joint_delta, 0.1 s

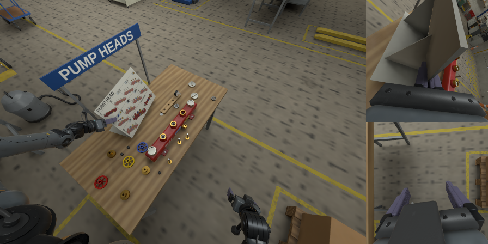R joints -29 18 -14 131 6 -72 17, 348 -219 1009, 48 0 -88, 0 -100 0, 94. L joints 35 87 -96 79 29 18 -58, 432 614 1028, 81 -21 -54, 11 -86 49, 7. Torso joints 628. Base. Head 25 60. Camera 221 28 1745, 46 21 -86, 42 -91 0

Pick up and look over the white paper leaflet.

R501500499500500500500500 L499503507556503411509493
